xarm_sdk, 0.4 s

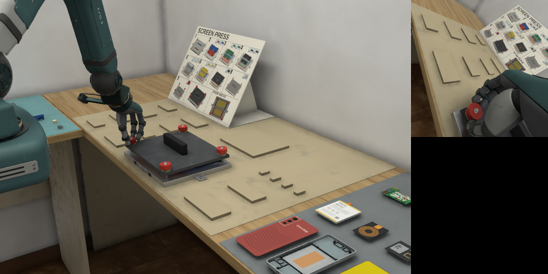R 462 320 55, 0 5 -100, 84 55 3, 29, tips 11 24 123, 24 68 125, 6 68 124. Base. Camera -46 -924 568, 48 80 -36, 85 -53 -3
arm.set_servo_cartesian([461.5, 319.8, 55.1, 178.4, -2.6, 123.3])
arm.set_gripper_position(256)
arm.move_thumb(11.0, 24.4, 123.4)
arm.move_index(24.3, 68.3, 124.9)
arm.move_middle(6.1, 68.4, 124.2)
base.move(0.0, 0.0, 0.0)

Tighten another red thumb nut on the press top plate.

arm.set_servo_cartesian([458.3, 321.1, 54.1, 178.6, 27.9, 160.5])
arm.set_gripper_position(269)
arm.move_thumb(14.0, 23.3, 124.4)
arm.move_index(24.3, 69.9, 124.8)
arm.move_middle(6.1, 68.4, 125.2)
base.move(-0.1, 0.0, 0.0)
